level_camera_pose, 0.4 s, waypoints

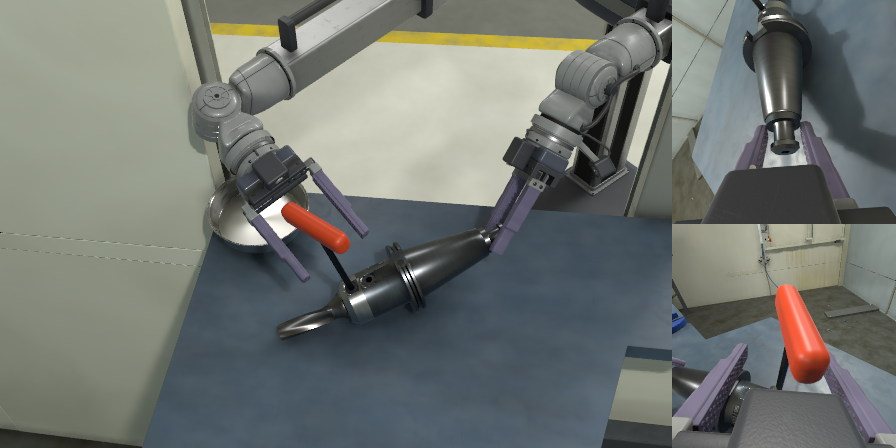R -57 772 612, 60 30 -74, -80 18 -57, 79. L 156 862 688, -50 68 -54, -17 53 83, 35. Camera 930, -5 76 64, 100 6 0
R486693403560530426420518443079 L539715422450568446483553583035

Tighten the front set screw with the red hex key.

R487683398565513425424518437039 L539715422449567446483553583000
